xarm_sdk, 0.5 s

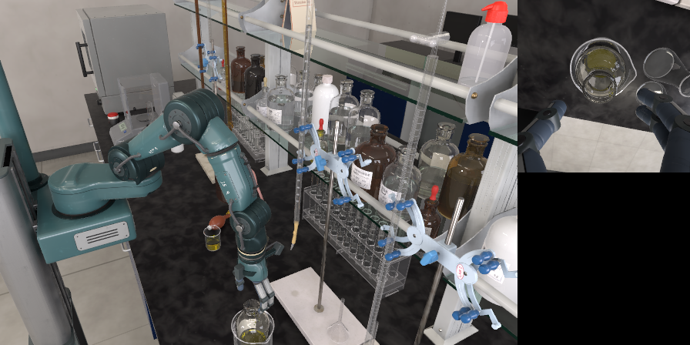R 363 -309 216, 0 0 -100, 28 -96 0, 68, tips 0 -44 122, 10 38 123, -10 38 123. Camera 104 -886 917, 38 78 -50, 90 -44 -1
arm.set_servo_cartesian([363.0, -308.7, 216.3, 179.9, 0.1, 16.5])
arm.set_gripper_position(543)
arm.move_thumb(0.0, -43.9, 122.1)
arm.move_index(9.7, 38.0, 123.2)
arm.move_middle(-9.7, 38.2, 123.1)

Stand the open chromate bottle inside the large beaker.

arm.set_servo_cartesian([362.3, -308.0, 259.9, 180.1, 0.2, 16.5])
arm.set_gripper_position(529)
arm.move_thumb(0.0, -41.0, 122.1)
arm.move_index(9.7, 39.3, 123.0)
arm.move_middle(-9.7, 39.6, 123.0)
